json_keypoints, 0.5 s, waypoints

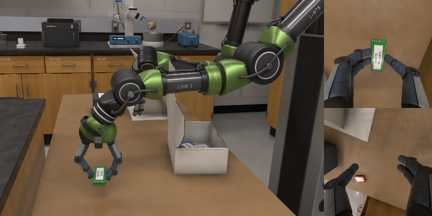R 511 -344 86, 6 -17 -98, -24 95 -18, 89, tips 0 -54 146, 12 53 147, -12 52 146. L 740 124 65, 0 0 -100, 96 -29 0, 27, tips 0 22 145, 12 -23 146, -12 -22 146. Base. Camera 887 856 464, -38 -88 -29, -92 39 3
{"right": {"points": [503.9, -323.1, 204.5, 524.8, -395.6, 96.4, 498.1, -291.4, 76.6], "thumb": [0.0, -54.0, 145.5], "index": [11.5, 52.6, 146.5], "middle": [-11.5, 52.4, 146.4]}, "left": {"points": [739.8, 124.2, 185.1, 762.0, 117.1, 65.0, 717.2, 130.6, 65.1], "thumb": [0.0, 21.8, 144.6], "index": [11.5, -22.6, 146.0], "middle": [-11.5, -21.6, 146.5]}, "base": [0.0, 0.0, 0.000]}

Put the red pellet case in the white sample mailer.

{"right": {"points": [664.7, -421.7, 194.7, 683.6, -473.4, 74.8, 645.6, -370.5, 74.6], "thumb": [0.0, -54.2, 145.5], "index": [11.5, 53.3, 146.3], "middle": [-11.5, 52.5, 146.2]}, "left": {"points": [740.3, 124.1, 184.7, 755.2, 119.1, 64.7, 724.7, 128.3, 64.8], "thumb": [0.0, 7.8, 140.1], "index": [11.5, -11.7, 143.1], "middle": [-11.5, -8.8, 142.4]}}
